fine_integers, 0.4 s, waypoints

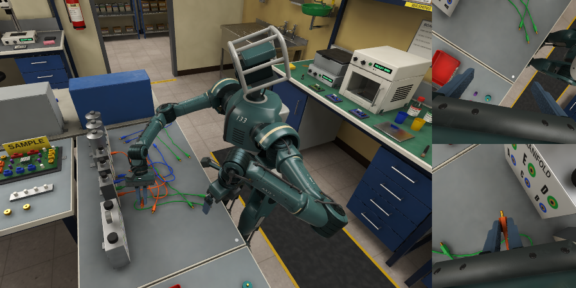R 560 62 96, 14 48 -87, 96 -29 0, 14. L 332 316 292, 9 -25 -97, -93 -36 1, 110. Base. Camera 573 781 940, -34 -71 -62, -91 41 3
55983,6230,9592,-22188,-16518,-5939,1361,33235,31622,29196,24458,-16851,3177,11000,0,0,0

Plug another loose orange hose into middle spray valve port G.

48783,1192,13408,-24972,-13095,-6591,1,33216,31594,29157,24466,-16855,3175,11000,19,1,0
